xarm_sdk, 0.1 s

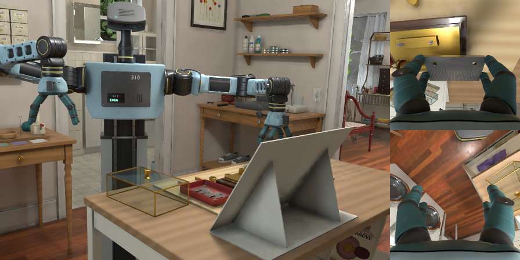R 447 -234 241, 0 0 -100, 7 100 0, 112, tips 19 -66 131, 19 66 131, -19 66 131, -19 -66 131. L 442 515 138, 0 1 -100, -47 88 1, 105, tips 18 60 131, 19 -61 131, -19 -60 131, -19 59 131. Base. Camera 1703 -63 435, -96 21 -18, 21 98 3
right.set_servo_cartesian([447.2, -234.2, 240.8, -179.9, -0.1, 176.0])
right.set_gripper_position(850)
right.move_thumb(18.6, -65.9, 131.2)
right.move_index(18.6, 65.7, 131.2)
right.move_middle(-18.6, 65.7, 131.2)
right.move_ring(-18.6, -65.7, 131.2)
left.set_servo_cartesian([442.2, 514.8, 137.7, 179.5, 0.3, -152.1])
left.set_gripper_position(796)
left.move_thumb(18.4, 59.6, 130.8)
left.move_index(18.6, -61.2, 130.6)
left.move_middle(-18.6, -60.1, 130.9)
left.move_ring(-18.6, 58.8, 130.8)
base.move(0.0, 0.0, 0.0)

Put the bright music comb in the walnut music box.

right.set_servo_cartesian([446.9, -234.3, 240.8, -180.0, -0.1, 176.0])
left.set_servo_cartesian([459.1, 447.1, 131.7, 180.2, 0.1, -148.3])
left.set_gripper_position(684)
left.move_thumb(18.4, 46.4, 133.1)
left.move_index(18.6, -39.1, 133.7)
left.move_middle(-18.6, -39.9, 134.2)
left.move_ring(-18.6, 38.6, 133.3)
base.move(-0.1, 0.0, 0.0)
